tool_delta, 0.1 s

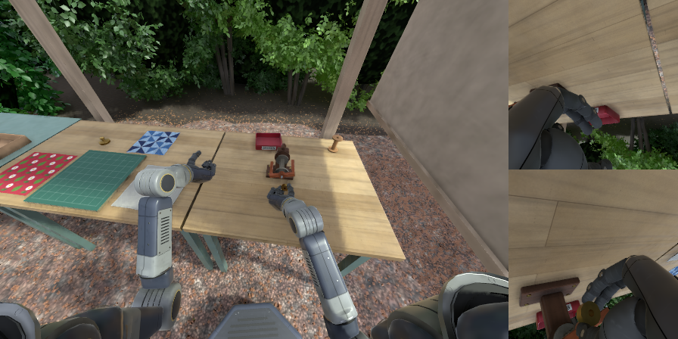R 119 522 412, 26 13 96, -67 74 8, 20, tips 15 28 124, 23 62 125, 5 63 125, -10 43 56, -22 41 51. L -187 416 465, 3 0 100, -45 -89 1, 37, tips 15 -21 125, 24 -73 125, 7 -73 125, -10 -40 66, -22 -39 60. Base. Camera 637, 0 71 70, 100 0 0

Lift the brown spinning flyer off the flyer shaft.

R512498502498515511485t501521493i499490497m500490496r500500500l500500500 L500500500500500500501t500500500i500500500m500500500r501500500l500500500 B500500500
